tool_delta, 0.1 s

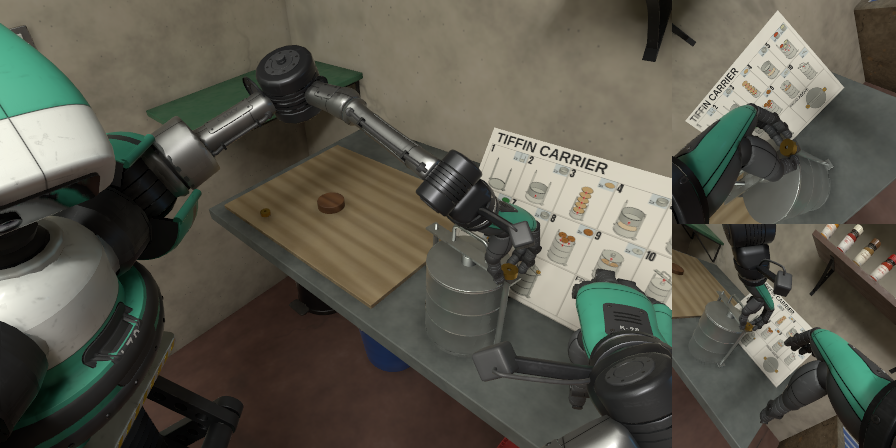R 222 428 320, 14 92 36, 34 -39 86, 96, tips 15 -12 123, 21 106 124, 4 106 125, -13 107 122, -28 104 102. L 210 502 517, 3 100 2, -88 4 -48, 25, tips 19 -27 124, 24 -68 126, 5 -65 125, -10 -41 57, -22 -41 52. Base. Camera 706, -6 60 80, 99 10 0

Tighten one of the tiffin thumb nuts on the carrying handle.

R500500500t500500500i500500500r500500500 L500500500500500500509t497504500i500498500m501494500r500501504l500500503 B500500500
